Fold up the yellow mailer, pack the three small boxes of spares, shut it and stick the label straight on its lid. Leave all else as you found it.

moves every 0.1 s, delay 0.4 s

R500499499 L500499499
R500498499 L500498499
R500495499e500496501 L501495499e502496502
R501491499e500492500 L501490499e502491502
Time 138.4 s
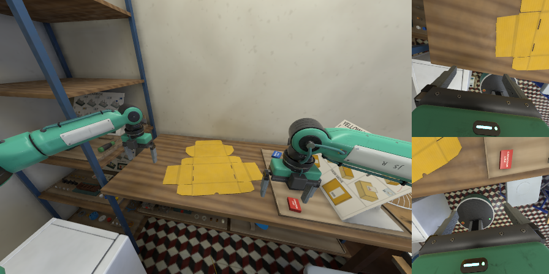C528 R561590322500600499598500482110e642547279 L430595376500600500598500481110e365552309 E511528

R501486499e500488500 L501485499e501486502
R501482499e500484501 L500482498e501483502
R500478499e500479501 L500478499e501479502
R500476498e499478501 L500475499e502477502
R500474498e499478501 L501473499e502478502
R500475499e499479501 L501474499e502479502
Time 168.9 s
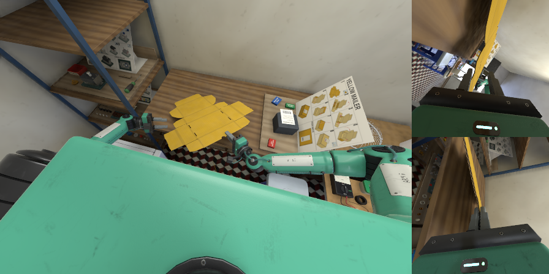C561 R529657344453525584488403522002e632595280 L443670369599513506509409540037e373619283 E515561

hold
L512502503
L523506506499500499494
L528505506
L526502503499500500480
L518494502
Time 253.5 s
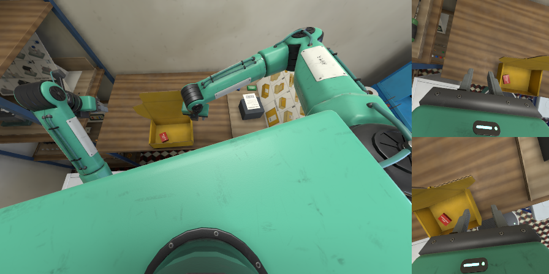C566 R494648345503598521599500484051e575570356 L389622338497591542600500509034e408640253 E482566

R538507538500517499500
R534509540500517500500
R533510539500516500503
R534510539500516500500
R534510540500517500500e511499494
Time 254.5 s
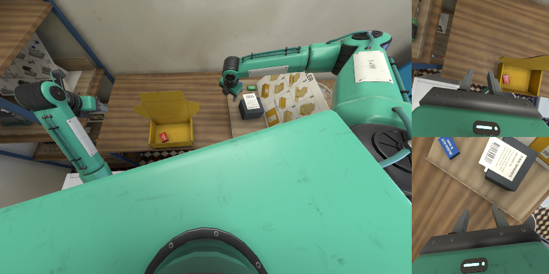C566 R537652381515598514570500428054e610565344 L389622338496591542600500509034e408640253 E482566

R532509538501516500500
R533510538501517500500e488507506
R533509539501517500500e484507508
R532509539501516500500e480509510
R531509536500515499503
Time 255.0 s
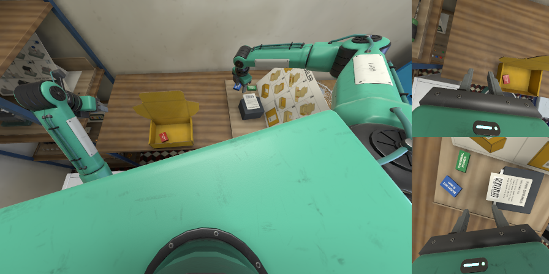C566 R556658403518598509545499411054e611567343 L389622338496591542600500509034e408640253 E482566

R526507530500513499500
R519505522501510500500
R510502511501505500500
hold
hold
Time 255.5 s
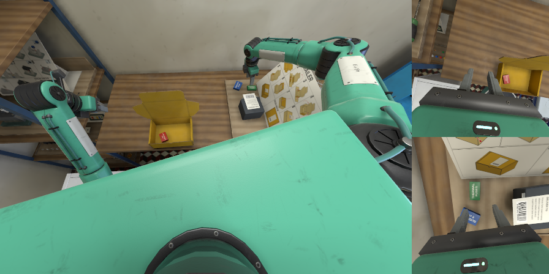C566 R574664423520598502516499401057e603571346 L389622338496591542600500509034e408640253 E482566

hold
hold
hold
hold
R499498499
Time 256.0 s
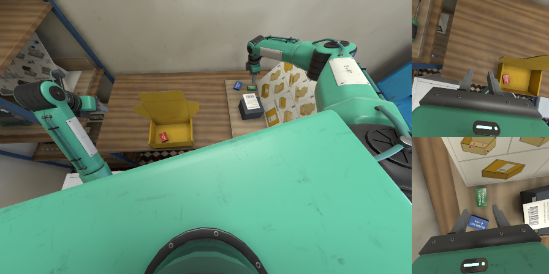C566 R578665428521598502509500400057e598574348 L389622338496591542600500509034e408640253 E482566

R498498499
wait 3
R503510498500503500500
R506522498500505500500
R507528498500506500500
R507527498500506500500
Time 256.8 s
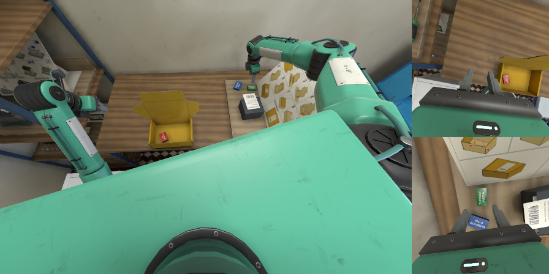C566 R577665428521598502510500400057e598574348 L389622338496591542600500509034e408640253 E482566

R506524498
R504520498501501500497
R504517497
R503515498500500500497
R502510498
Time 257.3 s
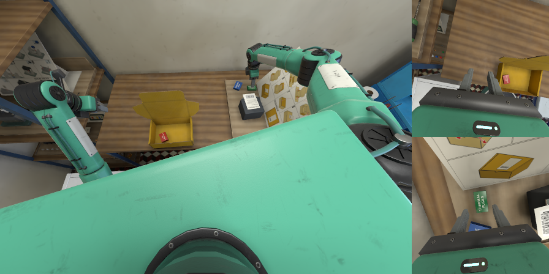C566 R580676428521598499501499400057e593581348 L389622338496591542600500509034e408640253 E482566

hold
hold
R500498498501500500497
hold
R500498498500500500497
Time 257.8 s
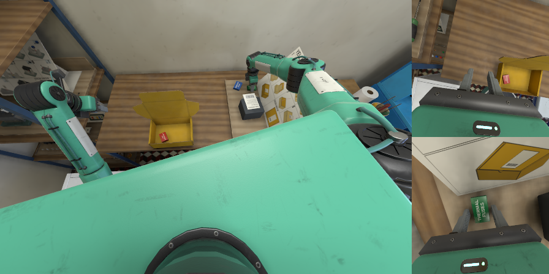C566 R582686428521598499500499400051e587588348 L389622338496591542600500509034e408640253 E482566

R499498499
R499498499500500500497
hold
R500498498500500500497
hold
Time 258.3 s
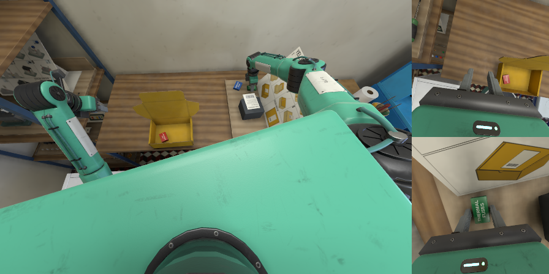C566 R583686428521598500500500400045e588588348 L389622338496591542600500509034e408640253 E482566

R500498498500500500497
hold
R499498498501500500497
hold
R500497499e493498504
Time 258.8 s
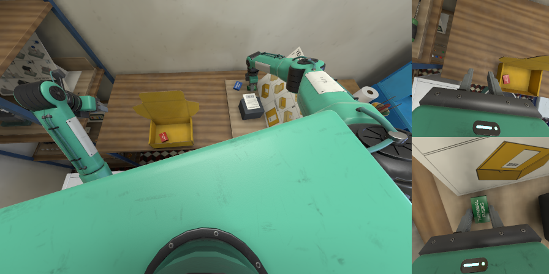C566 R582686428520598500500500400039e587588348 L389622338496591542600500509034e408640253 E482566

R500489499
R498479499
R498472498
R498469499
R499472499
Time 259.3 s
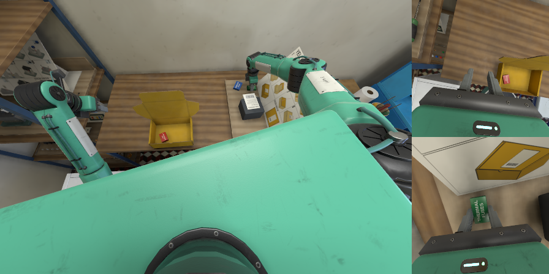C566 R582686428520598500500500400035e588587348 L389622338496591542600500509034e408640253 E482566

R499478499
R499488499
R499495499
hold
hold
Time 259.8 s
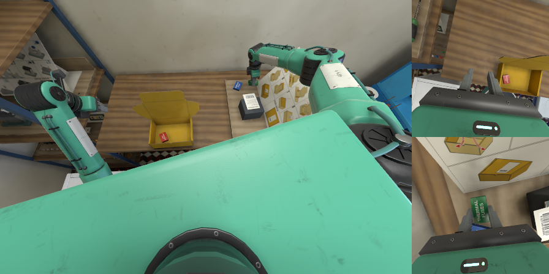C566 R582673428520598500500500400035e596579348 L389622338496591542600500509034e408640253 E482566

R494489487500497499500
R487480475500493499500
R483473466500490500500
R481471461500488500500e530479488
R479470459500487500500e526479489
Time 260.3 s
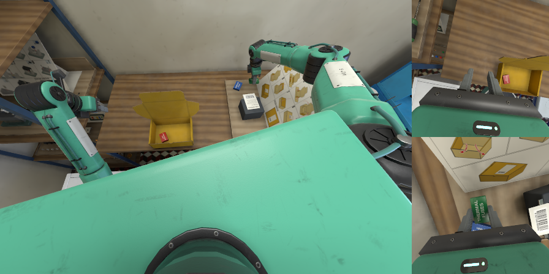C566 R581670427521598500501500400035e597577348 L389622338496591542600500509034e408640252 E482566

R476470459500487500500e521483490
R473475460499488500500e515488492
R469480460499488500500e509492495
R464487461500487500500e501496500
R461492462500487500500e493499505
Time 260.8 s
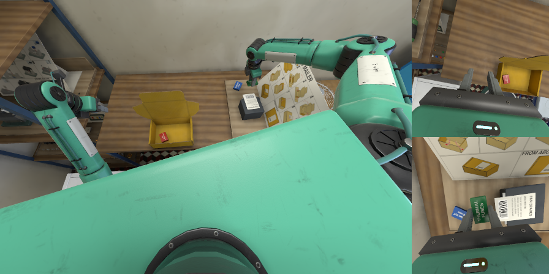C566 R571656409521598505521500402035e613567342 L389622338496591542600500509034e408640253 E482566

R459495463499488500500e489500508
R458496463499488500500
R458497464500488500500
R458497463500488500500
R459496463500487501500e477503513
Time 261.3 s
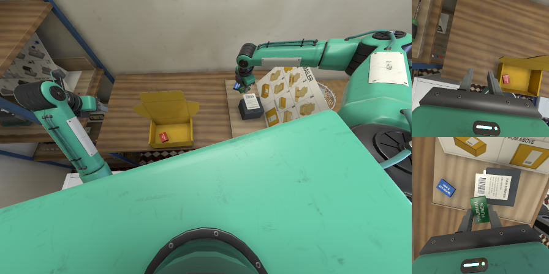C566 R553649389519598509543500410035e618563339 L389622338496591542600500509034e408640253 E482566

R459496463500487501500
R459496464500488500500
R458497463499488500500
R458497464499488500500e464506515
R459497463500488500500e462506514
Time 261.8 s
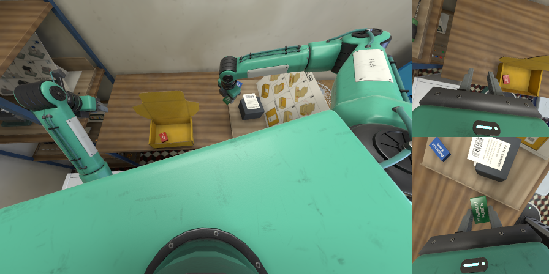C566 R531647370516598514563500422035e609564345 L389622338496591542600500509034e408640253 E482566

R459496464500488500500e459506513
R458498464500487501500e456507511
R457503466500487500500
R457509470500487500500
R457518478500487500500
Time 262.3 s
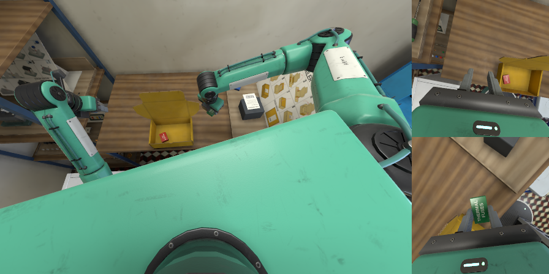C566 R509646351513598516579500438035e592568352 L389622338496591542600500509034e408640253 E482566

R457525484500488501500e454516499
R457529487500488501500
R460531489500488500500
R471535493500491500500
R484538497500495501500e482520491
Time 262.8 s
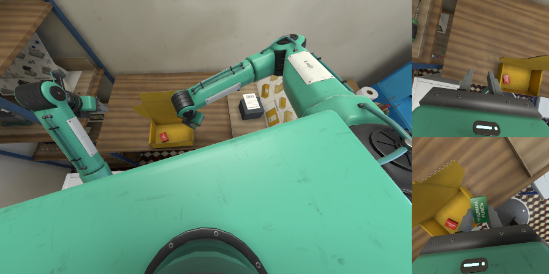C566 R485652337509598519591499459035e566574357 L389622338496591542600500509034e408640253 E482566

R494540501e492519492
R500538502500499501500e496519492
R502531502
R502524501
R502520500
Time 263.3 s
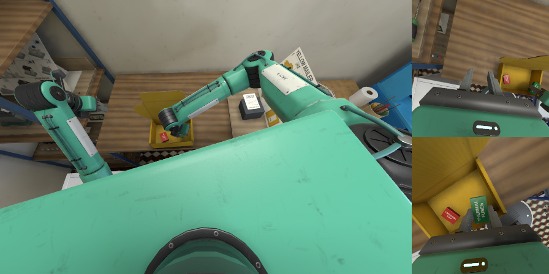C566 R470671333506598520596499474035e548585353 L389622338497591542600500509034e409640253 E482566

R501517500500500500512
R501511500
hold
hold
hold
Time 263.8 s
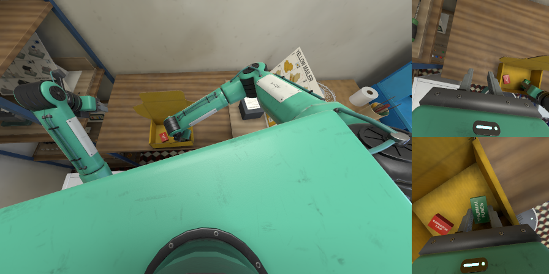C566 R470686334506598520597500474035e546593349 L389622338496591542600500509034e408640253 E482566

hold
hold
hold
R502499500
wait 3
R501484499e501490505
R501468498e502482509
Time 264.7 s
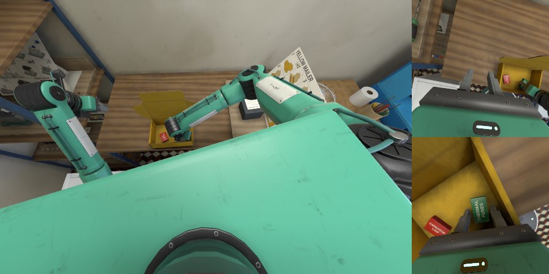C566 R470688335506598520597500474047e546595348 L389622338497591542600500509034e408640253 E482566

R500456496e504477511
R502451495e505475511
R513453498e514475511
R526459500501501500500e525477510
R539468504501502500500e535479508
R547475506501502499500e543480506
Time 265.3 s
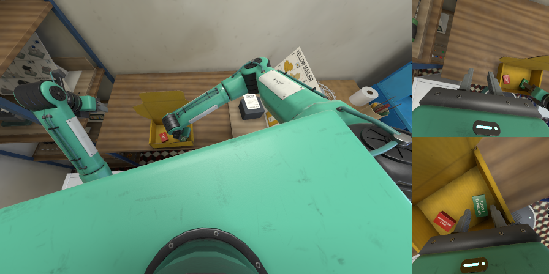C566 R470676334506598520597500474047e547589351 L389622338497591542600500509034e408640253 E482566

R550479507502502499500e547482503
R549481509502502499503e548482500
R546486517501502499500e547481497
R543491527501502499500
R537499535502502499500
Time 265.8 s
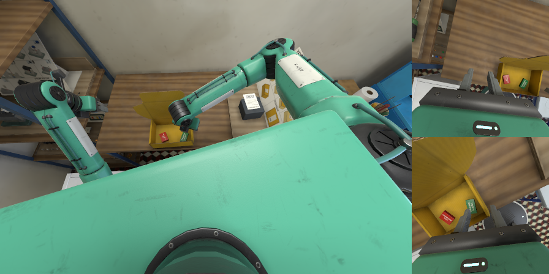C566 R485656335506598521596500473047e563576356 L389622338497591542600500509034e408640253 E482566

R532505542502502499500
R529508544501502499500
R527508544501502499500e522491493
R527507544502502499500
R527507544502502499504
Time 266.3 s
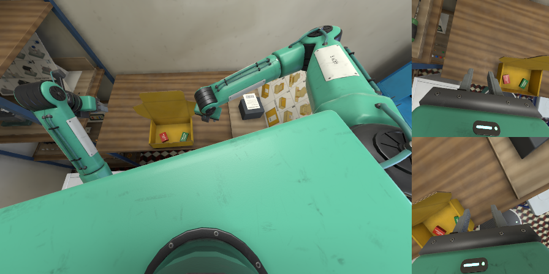C566 R508650346508597524595500469050e588567354 L389622338497591542600500509034e408640253 E482566

R527508544502502499500
R527508543502502499500
R526507543502502499500e507497497
R526507544502502500500e505497498
R526507544502502500500e502500499
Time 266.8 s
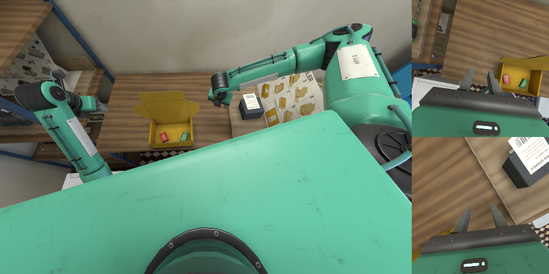C566 R523655370510596526594500465054e601564349 L389622338496591542600500509034e408640253 E482566

R527508543502502499500e501502499
R527507543e497503501
R526507543502502499504
R525507542
R524507540502502500500
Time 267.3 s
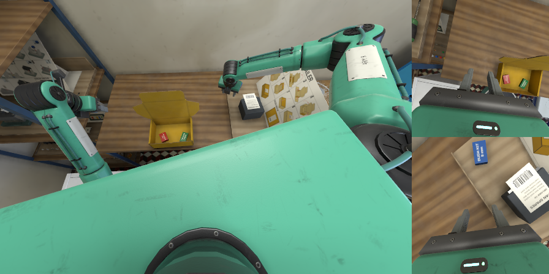C566 R538660395512595528592500462054e606563347 L389622338496591542600500509034e408640253 E482566

R521505534
R516504525501501499500
R509502513
hold
hold
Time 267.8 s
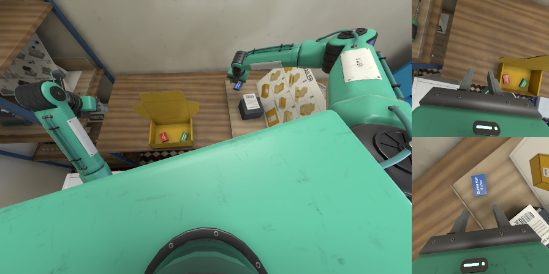C566 R552665418514594530591500459058e604566347 L389622338496591542600500509034e408640252 E482566

hold
hold
hold
R498498499
R498498498
